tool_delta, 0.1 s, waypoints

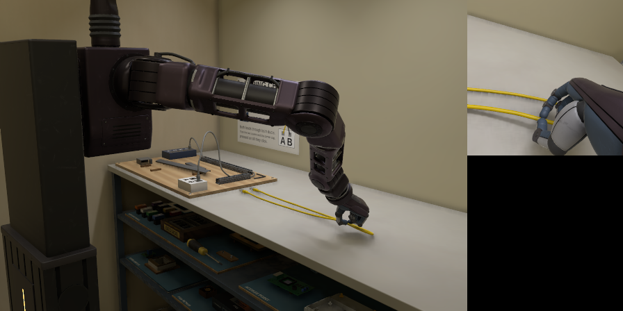R 296 416 1143, -6 93 35, 98 0 17, 0, tips 15 30 91, 17 43 92, 5 38 53, -9 36 47, -18 35 43. Base. Camera 1287, 0 20 98, 100 0 0

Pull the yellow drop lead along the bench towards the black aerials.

R506497493499499500501t500506498i500494496m500500500r500500500l500499501 B500499500
